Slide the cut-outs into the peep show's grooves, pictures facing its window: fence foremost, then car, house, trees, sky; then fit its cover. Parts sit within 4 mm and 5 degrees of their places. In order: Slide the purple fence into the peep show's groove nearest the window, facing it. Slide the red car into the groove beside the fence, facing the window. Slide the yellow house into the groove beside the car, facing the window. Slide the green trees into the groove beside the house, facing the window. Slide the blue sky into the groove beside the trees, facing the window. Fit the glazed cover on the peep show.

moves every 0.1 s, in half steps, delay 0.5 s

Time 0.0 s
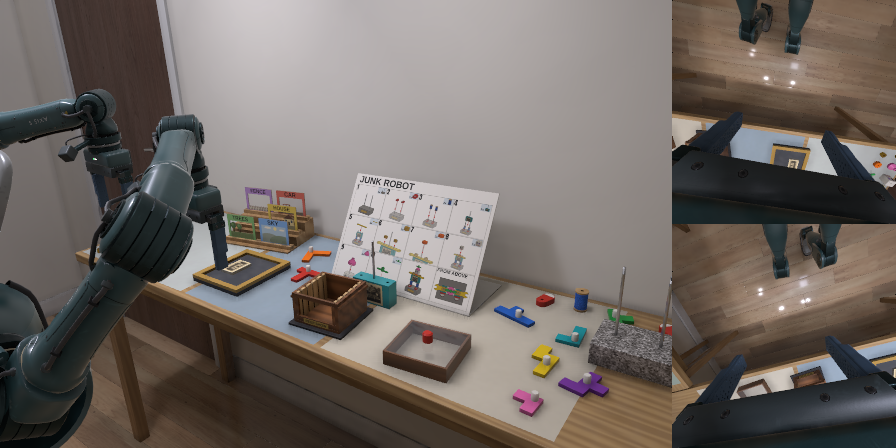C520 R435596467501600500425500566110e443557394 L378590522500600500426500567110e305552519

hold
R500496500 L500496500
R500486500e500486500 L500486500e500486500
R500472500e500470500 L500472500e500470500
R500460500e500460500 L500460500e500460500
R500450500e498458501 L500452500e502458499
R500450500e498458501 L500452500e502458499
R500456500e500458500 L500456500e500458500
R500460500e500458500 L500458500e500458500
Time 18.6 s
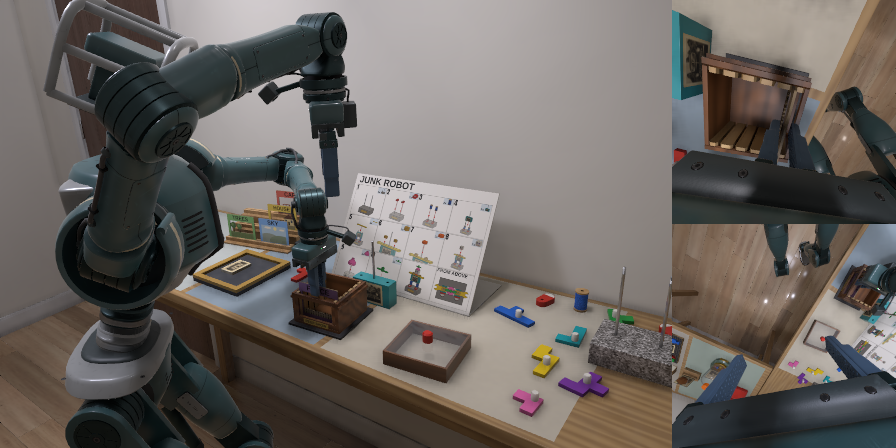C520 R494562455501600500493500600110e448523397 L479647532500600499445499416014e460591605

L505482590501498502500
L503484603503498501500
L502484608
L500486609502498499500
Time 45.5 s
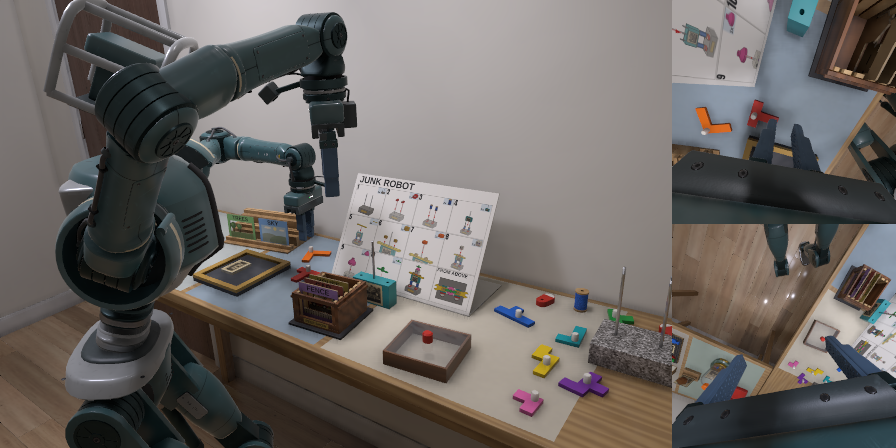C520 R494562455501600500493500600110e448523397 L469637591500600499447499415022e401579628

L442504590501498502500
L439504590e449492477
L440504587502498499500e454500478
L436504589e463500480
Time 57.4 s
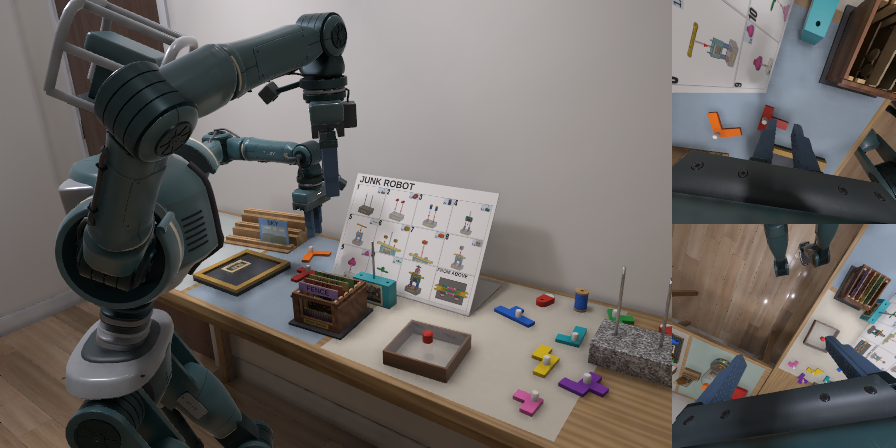C520 R494562455501600500493500600110e448523397 L474636596501600499448500415022e406580629

L445506595
L443506596503498501500
L442508595503498501500e464488486
L440512594e470494488
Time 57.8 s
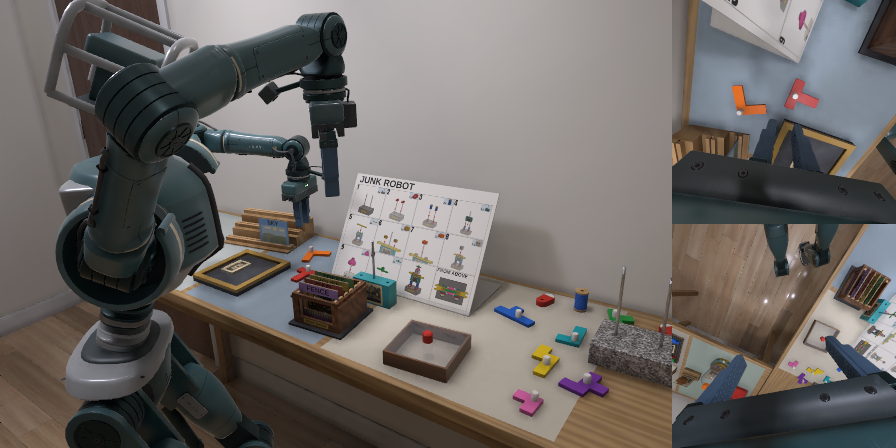C520 R494562455501600500493500600110e448523397 L464637618500600499450500413022e389574627

L440514587500498500500e475494489
L448514573
L463512552
L477514532
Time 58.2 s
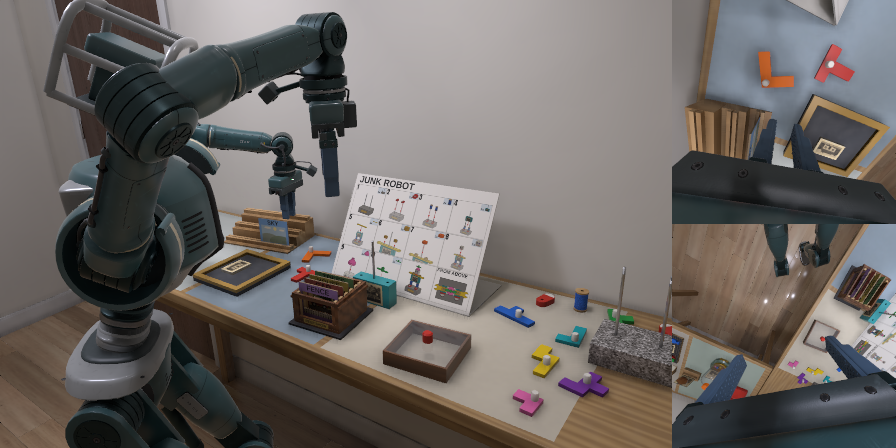C520 R494562455501600500493500600110e448523397 L452639639500600500452500412022e380569623

L489514516
L498512504
L500508500
hold
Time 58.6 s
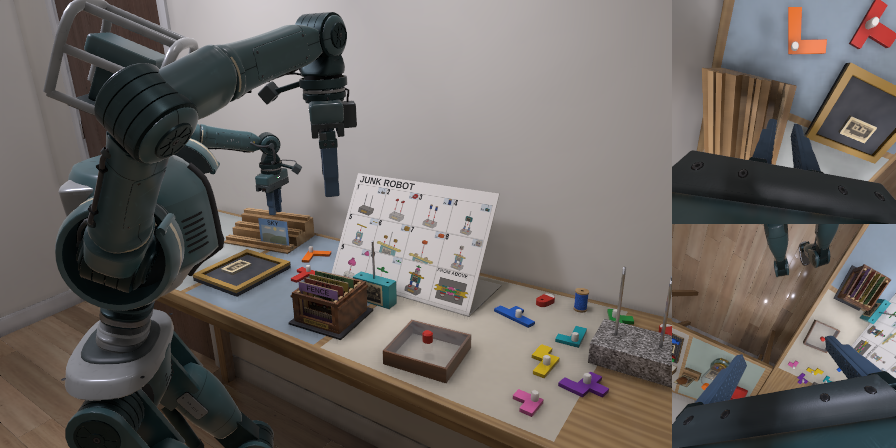C520 R494562455501600500493500600110e448523397 L441642655500600500453500412022e376568622

hold
hold
L499516498
L498534497
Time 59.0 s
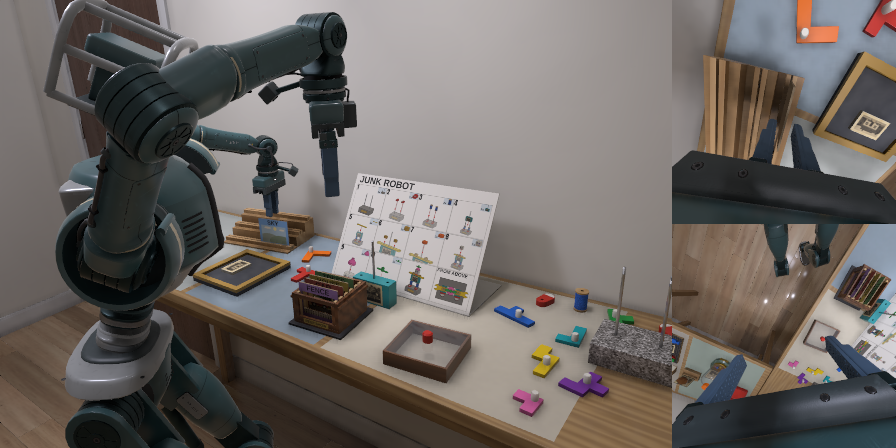C520 R494562455501600500493500600110e448523397 L440644657500600500453500412022e376568622

L498540497
L499536498499500498500
L500522500
hold
hold
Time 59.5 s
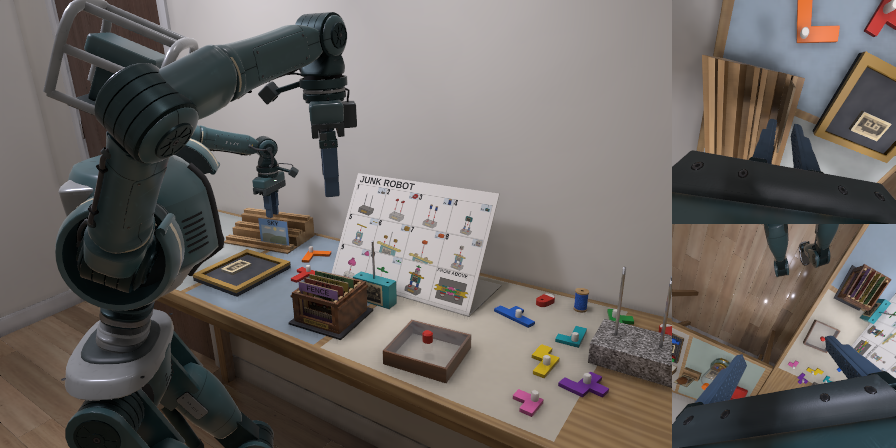C520 R494562455501600500493500600110e448523397 L439647657500600500453500412022e377569622

L500498500500500500478
hold
hold
hold
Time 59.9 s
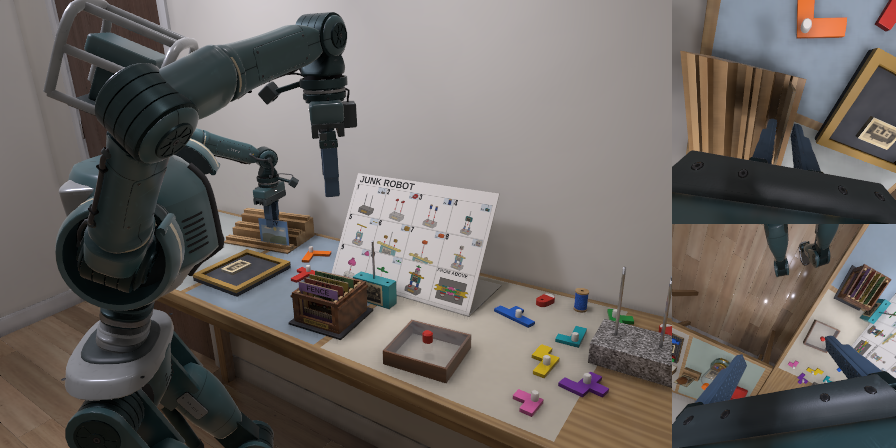C520 R494562455501600500493500600110e448523397 L439653657501600500453500412022e378569623

hold
hold
hold
hold
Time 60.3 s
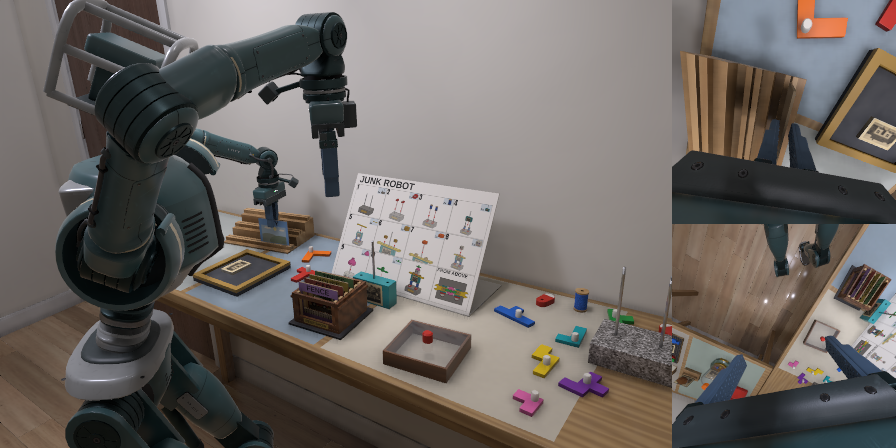C520 R494562455501600500493500600110e448523397 L439653657501600500453500412006e378569623

L500484500
L500468500
L500456500e488500495
L504452495
L517458478
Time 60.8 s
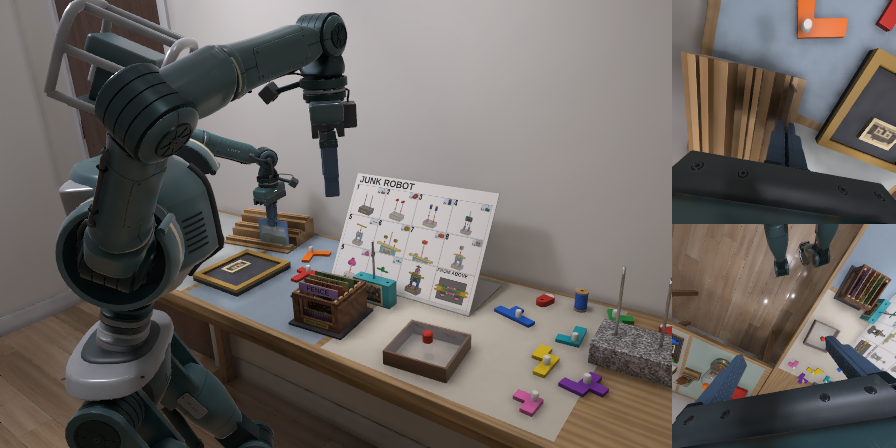C520 R494562455501600500493500600110e448523397 L439653657501600500453500412002e378569623

L533468457
L548472436500502500500
L556474422499502498500
L561476415
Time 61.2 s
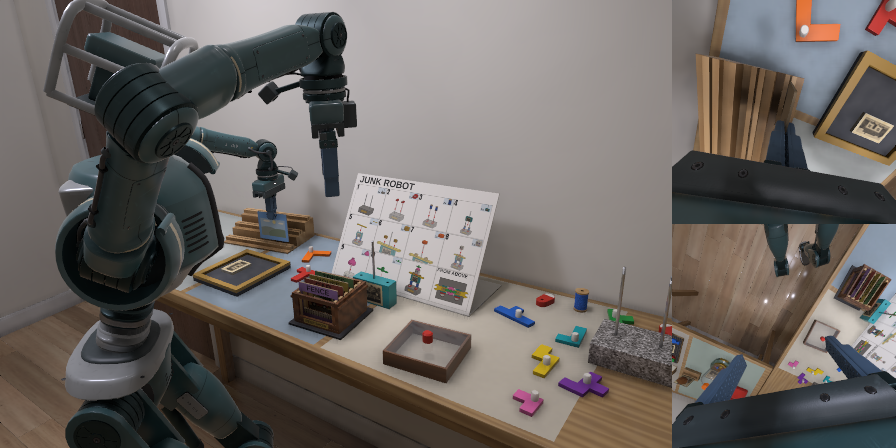C520 R494562455501600500493500600110e448523397 L440644656501600500453500412002e375568622

L561476410496502498500e529518513
L558478410
L556478411498504497500
L554480407498504497500
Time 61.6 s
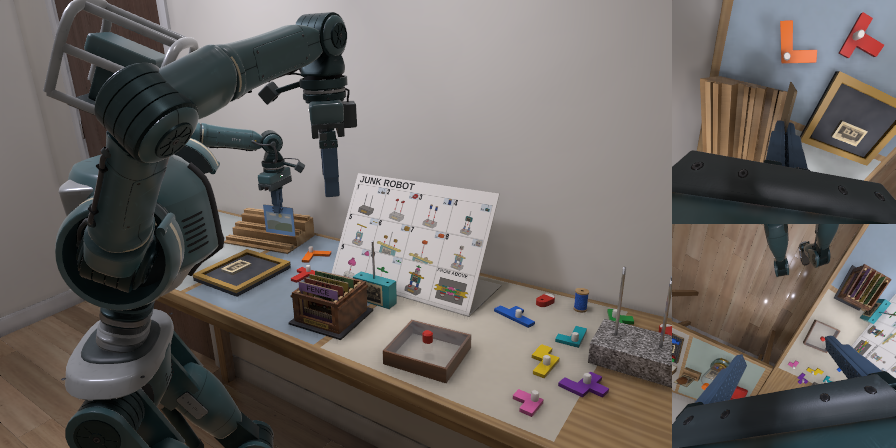C520 R494562455501600500493500600110e448523397 L449637644501600500452501412002e377568622

L553480408498502497500
L551482405496502498500
L548482404496504498500
L547482402498504497500
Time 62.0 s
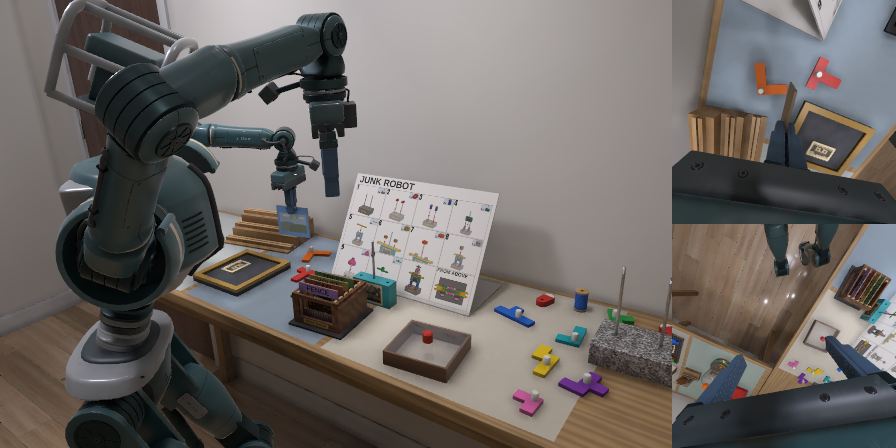C520 R494562455501600500493500600110e448523397 L461632624503600498450500413002e385571625

L545482403498502497500
L542484403498502497500
L539486400498504497500
L538486399498502497500e596520485
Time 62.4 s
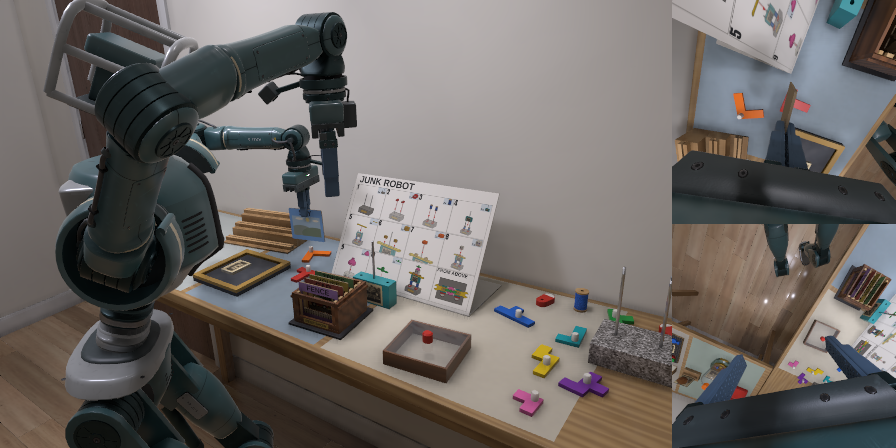C520 R494562455501600500493500600110e448523397 L472628603505600497448499414002e398577628

L537488397498502497500
L533490399
L527494405
L523496421497500499500
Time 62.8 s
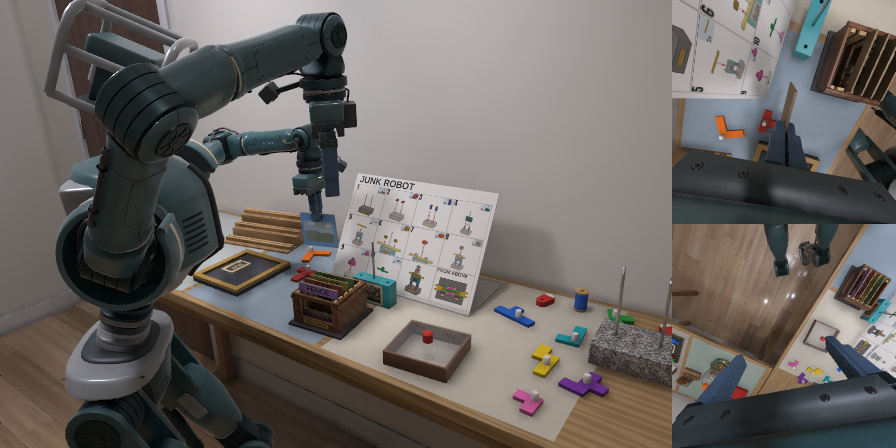C520 R494562455501600500493500600110e448523397 L481625582507600496446500416002e417584628

L515502440
L507506465
L504508484
L501508495
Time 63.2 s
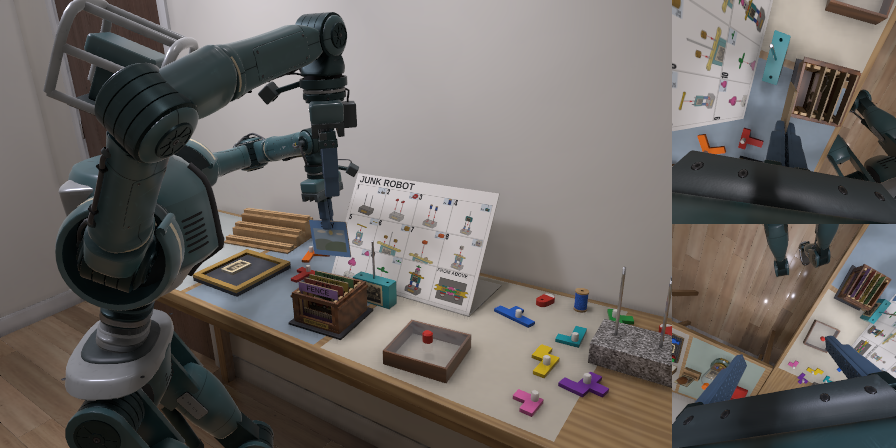C520 R494562455501600500493500600110e448523397 L488622560508600495446500416002e439587621

L502508499
hold
hold
hold
